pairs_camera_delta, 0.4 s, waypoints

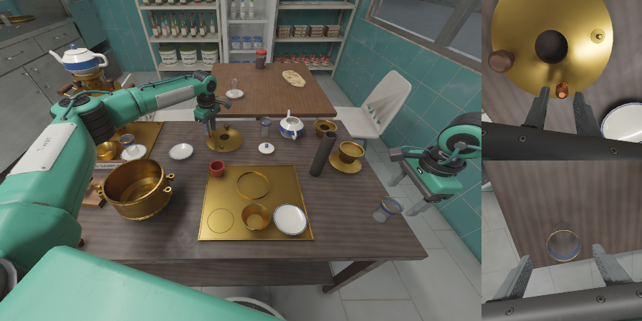R 427 96 509, 1 69 73, 1 -73 69, 80. L -131 -129 826, 0 69 72, -51 62 -60, 32. Base. Head 15 46. Camera 1278, 0 -69 -72

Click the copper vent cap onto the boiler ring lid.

R: position x=+0 y=+0 z=+0 | L: position x=+0 y=-2 z=-2 rotation rx=-0.1 ry=+0.0 rz=+0.0 grip=-32 | base forward=+0 left=+0 turn_left=+0.0
